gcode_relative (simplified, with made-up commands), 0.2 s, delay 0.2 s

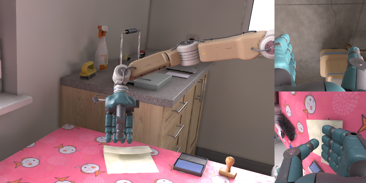R 384 -745 828, 58 29 -76, -68 -34 -65, 7, tips 0 -17 180, 43 15 183, 14 15 183, -14 15 183, -43 15 183. L 669 241 762, 0 0 -100, 0 -100 0, 156, tips 0 97 180, 43 -93 183, 14 -93 183, -14 -93 183, -43 -93 183. Camera 1459 -293 1363, -90 -33 -29, -37 93 9

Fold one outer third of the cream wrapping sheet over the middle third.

T1 G91 G1 X-1.7 Y-0.3 Z-14.5 A0.2 B-1.2 C-0.4 S0.0
T1 M100 (thumb) 0.0 1.3 0.0
T1 M100 (index) 0.0 -2.2 0.0
T1 M100 (middle) 0.0 -2.2 0.0
T1 M100 (ring) 0.0 -2.2 0.0
T1 M100 (little) 0.0 -2.2 0.0
T2 G91 G1 X-0.2 Y-0.3 Z0.2
